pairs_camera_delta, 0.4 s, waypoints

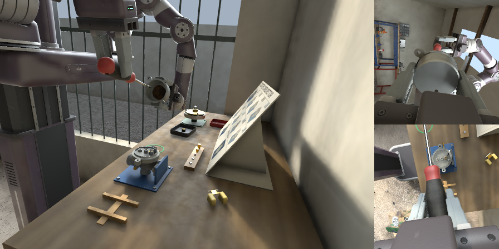R -144 -114 395, -2 85 53, 96 16 -23, 33. L -90 -103 609, -23 -2 -97, 17 -98 -2, 70. Base. Camera 325, 9 -94 -32

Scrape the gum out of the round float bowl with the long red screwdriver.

R: position x=+3 y=-4 z=+6 rotation rx=-0.3 ry=+0.0 rz=+0.1 grip=-33 | L: position x=+0 y=+0 z=+0 grip=-10 | base forward=+0 left=+0 turn_left=+0.0
